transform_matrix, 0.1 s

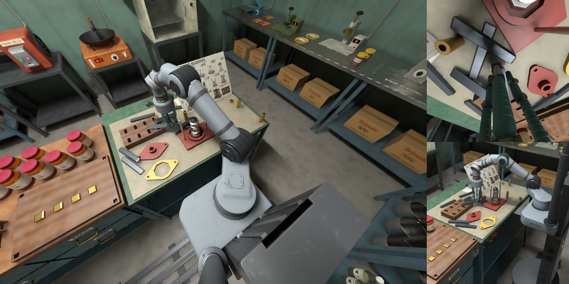R 633 18 65, 1 0 -100, -100 -9 0, 38. Base. Camera -1 129 746, 46 -31 -83, -56 -83 0
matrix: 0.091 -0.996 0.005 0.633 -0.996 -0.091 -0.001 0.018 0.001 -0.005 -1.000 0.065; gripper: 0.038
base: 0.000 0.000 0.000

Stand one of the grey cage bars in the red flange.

matrix: 0.091 -0.996 0.011 0.634 -0.996 -0.091 0.001 0.021 0.001 -0.011 -1.000 0.085; gripper: 0.029
